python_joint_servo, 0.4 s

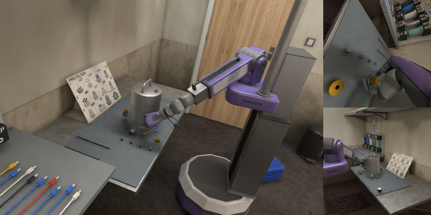R joints -44 64 68 -50 -32 23, 547 358 784, 37 -37 -85, 70 72 0, 4, tips 14 30 121, 15 65 122, 7 33 70, -8 29 64, -17 31 56. Torso joints 706. Base. Camera 325 1434 1555, 13 -86 -49, -97 -22 14
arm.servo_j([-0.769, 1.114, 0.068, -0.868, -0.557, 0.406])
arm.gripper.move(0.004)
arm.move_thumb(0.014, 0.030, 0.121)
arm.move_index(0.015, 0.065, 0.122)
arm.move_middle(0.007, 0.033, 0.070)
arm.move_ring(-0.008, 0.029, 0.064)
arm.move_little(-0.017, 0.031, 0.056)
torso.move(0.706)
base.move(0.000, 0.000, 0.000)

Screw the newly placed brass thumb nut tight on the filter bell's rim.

arm.servo_j([-0.818, 1.135, 0.094, -0.942, -0.794, 0.669])
arm.gripper.move(0.000)
arm.move_thumb(0.021, 0.065, 0.103)
arm.move_index(0.022, 0.031, 0.108)
arm.move_middle(0.007, 0.033, 0.069)
arm.move_ring(-0.009, 0.029, 0.062)
